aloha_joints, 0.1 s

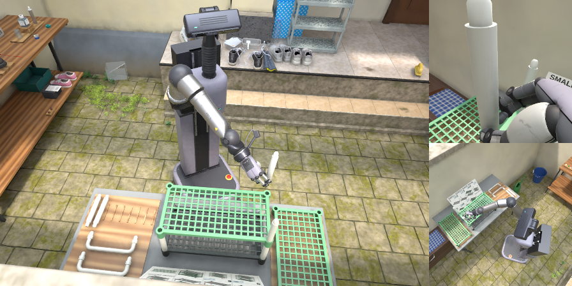R joints 150 9 17 95 -43 0 72, 628 -27 323, 29 59 -76, 95 -29 14, 16, tips 12 25 104, 20 53 106, 5 52 105, -8 36 47. Torso joints 689. Base. Camera 1104 -473 1196, -61 29 -74, 42 91 2
[2.624, 0.160, 0.295, 1.662, -0.742, -0.008, 1.259, 0.19, 0.012, 0.025, 0.104, 0.020, 0.053, 0.106, 0.005, 0.052, 0.105, -0.008, 0.036, 0.047, 0.689, 0.000, 0.000, 0.000]

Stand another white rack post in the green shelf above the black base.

[2.517, 0.287, 0.420, 1.643, -0.737, -0.027, 1.246, 0.01, 0.013, 0.038, 0.101, 0.019, 0.046, 0.103, 0.005, 0.047, 0.103, -0.008, 0.036, 0.047, 0.689, 0.000, 0.000, 0.000]
